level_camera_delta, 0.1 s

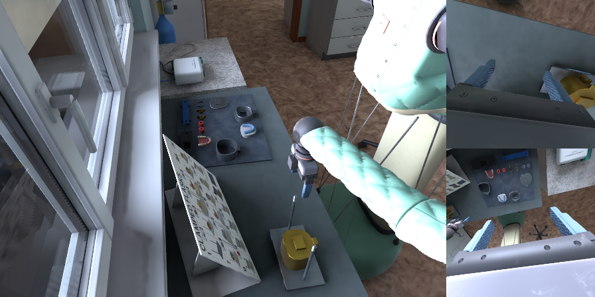R -35 271 1174, 0 100 0, -17 0 99, 110. L 214 773 641, 0 100 0, 14 0 -99, 96. Camera 882, -3 69 72, 100 4 0

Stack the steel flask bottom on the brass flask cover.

R499501501500500500500 L484502554500501500500
